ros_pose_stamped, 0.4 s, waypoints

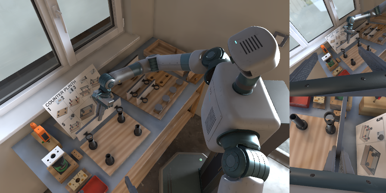R 684 -169 162, 27 34 -90, 79 -62 0, 12. L 506 322 546, 44 -80 -41, -90 -38 -21, 128. Base. Camera 383 482 1205, 2 -62 -78, -100 -4 0
right_pose: {position: {x: 0.6835, y: -0.1689, z: 0.1624}, orientation: {x: -0.876, y: -0.428, z: -0.202, w: 0.096}}
right_gripper: {position: 0.0118}
left_pose: {position: {x: 0.5058, y: 0.3219, z: 0.5459}, orientation: {x: 0.668, y: -0.508, z: 0.496, w: 0.222}}
left_gripper: {position: 0.1280}
base: {forward: 0.0000, left: 0.0000, turn_left: 0.000}

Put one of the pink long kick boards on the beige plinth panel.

right_pose: {position: {x: 0.6841, y: -0.1675, z: 0.1241}, orientation: {x: -0.877, y: -0.424, z: -0.202, w: 0.099}}
right_gripper: {position: 0.0000}
left_pose: {position: {x: 0.5056, y: 0.3220, z: 0.5460}, orientation: {x: 0.668, y: -0.509, z: 0.496, w: 0.221}}
